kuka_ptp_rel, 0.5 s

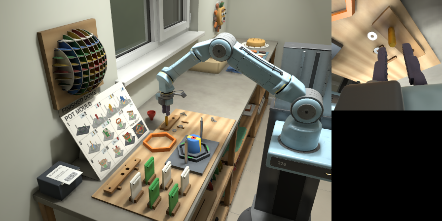R joints 88 54 -7 76 -9 59 -82, 41 -623 101, 0 0 -100, -51 -86 0, 24. Torso joints 534. Base. Camera 1232 -65 784, -80 -38 -45, -42 91 -2

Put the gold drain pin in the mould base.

PTP_REL {A1 0.25, A2 2.56, A3 0.37, A4 -0.12, A5 0.98, A6 -2.95, A7 0.79}
